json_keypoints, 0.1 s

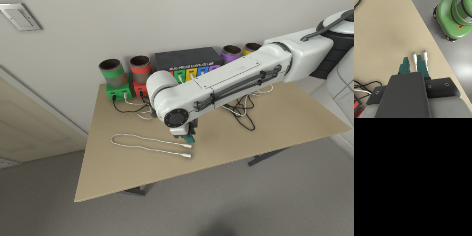R 695 77 98, -15 -34 -93, -91 41 -1, 23. Base. Head -14 54. Camera 513 177 495, 56 -15 -81, -25 -97 0
{"arm": {"points": [712.6, 118.2, 209.8, 714.4, 68.4, 98.6, 675.5, 85.7, 98.3]}, "base": [0.0, 0.0, 0.000], "head": [-0.252, 0.949]}

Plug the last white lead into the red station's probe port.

{"arm": {"points": [712.8, 117.5, 209.7, 714.5, 67.8, 98.5, 675.7, 85.1, 98.3]}, "base": [-0.7, 17.2, 0.002], "head": [-0.254, 0.950]}
